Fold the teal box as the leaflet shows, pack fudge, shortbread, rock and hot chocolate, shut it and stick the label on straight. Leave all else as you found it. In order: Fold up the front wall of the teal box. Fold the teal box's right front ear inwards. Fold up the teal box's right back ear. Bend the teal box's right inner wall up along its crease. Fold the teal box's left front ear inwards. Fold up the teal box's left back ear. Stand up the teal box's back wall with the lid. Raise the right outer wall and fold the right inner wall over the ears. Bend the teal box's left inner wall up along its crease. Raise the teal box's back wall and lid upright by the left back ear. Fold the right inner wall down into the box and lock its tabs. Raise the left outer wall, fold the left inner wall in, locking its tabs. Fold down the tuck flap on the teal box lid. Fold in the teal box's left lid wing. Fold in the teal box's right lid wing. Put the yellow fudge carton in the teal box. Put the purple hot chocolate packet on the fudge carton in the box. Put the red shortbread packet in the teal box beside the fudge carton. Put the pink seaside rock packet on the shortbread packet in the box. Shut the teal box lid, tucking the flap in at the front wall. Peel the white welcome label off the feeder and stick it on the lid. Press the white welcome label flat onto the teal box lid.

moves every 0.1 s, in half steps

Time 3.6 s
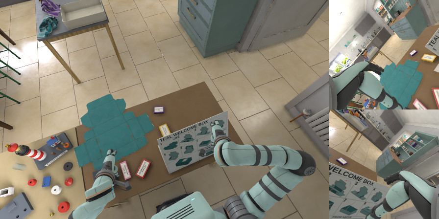C563 R551684310501599514510486598081t513490603i518589604m503590605e621662275 L445684279497599513524514404080t513510603i518411604m503410605e412658189

B493439503
B493436504
B493433504
B492431504
B492431504
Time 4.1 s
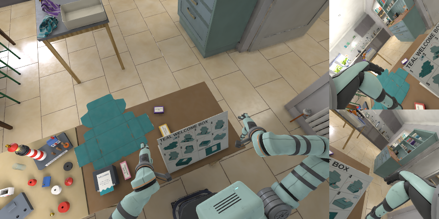C563 R588684319501599514509486599081t513490603i518589604m503590605e655662285 L483684287497599513526514404080t513510603i518411604m503410605e447658195

L505496497 B492432503
B492433503
B493434504
B493438504
B493442503
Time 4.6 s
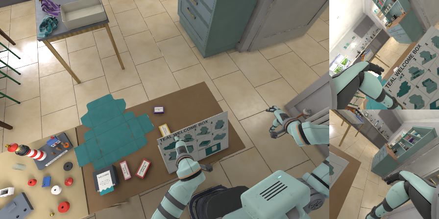C563 R622684328501599514507486599081t513490603i518589604m503590605e689662295 L517683294496599513527514405080t513510603i518411604m503410605e483658202

B494448502
B495454502
B496460503
B496467502
B497475501
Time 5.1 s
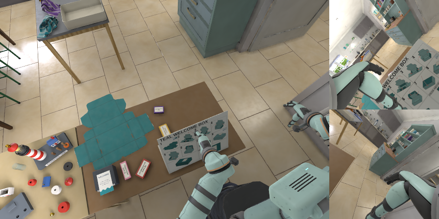C563 R643684334500599514507486599081t513490603i518589604m503590605e712661302 L539683299496599513528514405080t513510603i518411604m503410605e507658207

B498483501
B499491501
B500497501
B500496503
B500492507
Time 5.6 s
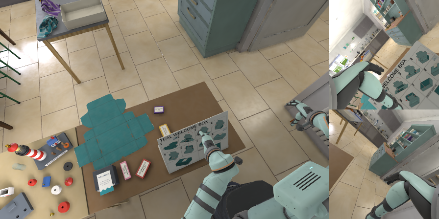C563 R645683335501599514506486599081t513490603i518589604m503590605e717661304 L541684299497599513529514405080t513510603i518411604m503410605e512658208

B500487511
L510494500 B500483514
B501478518
B501474521
B501470525
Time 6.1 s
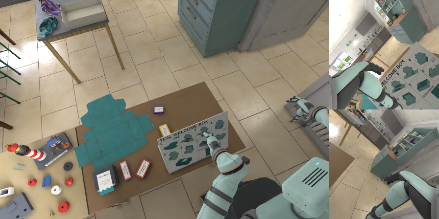C563 R648684341500599514499486599081t513490603i518589604m503590605e721662313 L546683298495599513535514407080t513510603i518411604m503410605e522658206

B501466528
B501462531
B501458534
B501454537
B502451540
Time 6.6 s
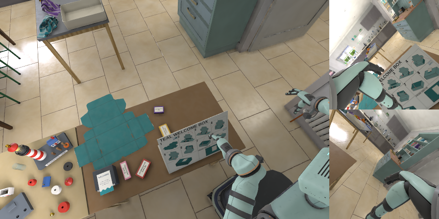C563 R652683350498599514488486598081t513490603i518589604m503590605e728662332 L556683296494599512545514412080t513510603i518411604m503410605e543658201

B502448543
B502444546
B502441548
B503439550
B503437552
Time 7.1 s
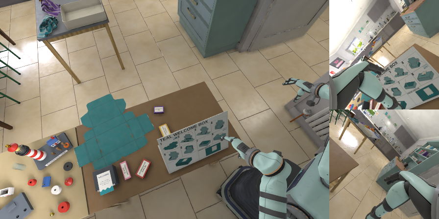C563 R655683368495599514469486594081t513490603i518589604m503590605e732662362 L571683296492599511562514423080t513510603i518411604m503410605e574658200

B503434554
B503433555
B504431557
B504429558
B504428559
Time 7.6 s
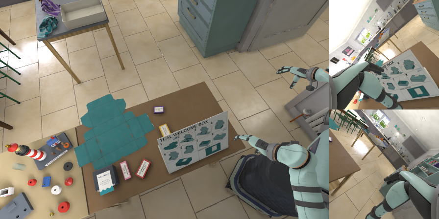C563 R654683387492599512449486585081t513490603i518589604m503590605e731662398 L588683299489599509577514438080t513510603i518411604m503410605e612658206

B504427559
B504426560
B504426561
B504426561
B504426560
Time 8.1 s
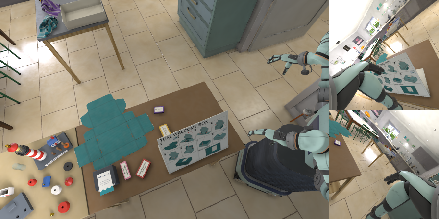C563 R649683408490599510431486571081t513490603i518589604m503590605e721662436 L605683307488599506589514457080t513510603i518411604m503410605e649658222

B504426560
B504427560
B504428559
B504429558
B504431557
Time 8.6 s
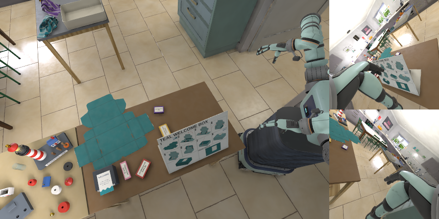C563 R639684426488599507417486553081t513490603i518589604m503590605e703662470 L620683318487599503597514479080t513510603i518411604m503410605e682658245

B504432556
B503435553
B503437552
B503439550
B503442548
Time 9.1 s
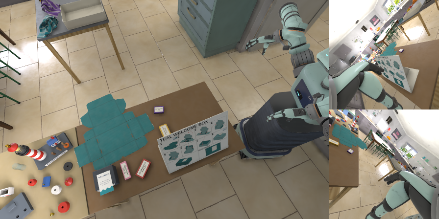C563 R627684440487599505408486536081t513490603i518589604m503590605e681662496 L630683330486599500599514499080t513510603i518411604m503410605e706658271

B502445545
B502447543
B502450540
B502454538
B501458535
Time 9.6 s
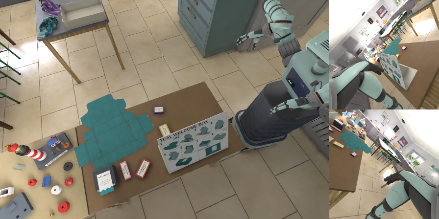C563 R616684449486599502403486521081t513490603i518589604m503590605e660662513 L636683341486599498598514514080t513510603i518411604m503410605e721658295

B501462532
B501466528
B501470524
B500473521
B500478518
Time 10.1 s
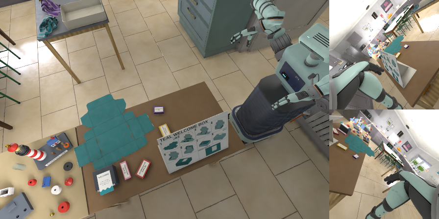C563 R609684454486599501402486511081t513490603i518589604m503590605e645662522 L639683348487599497596514524080t513510603i518411604m503410605e728658312

B500482515
B500487511
B500491507
B500495504
B500497503
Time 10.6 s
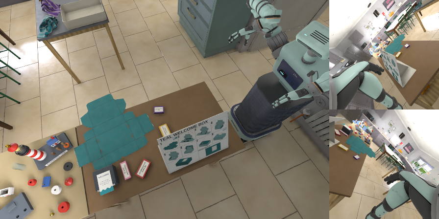C563 R606684455486599501401486508081t513490603i518589604m503590605e639662525 L640683350487599496595514527080t513510603i518411604m503410605e731658318

B500493506
B501485512
B501477519
B501469525
B501462531
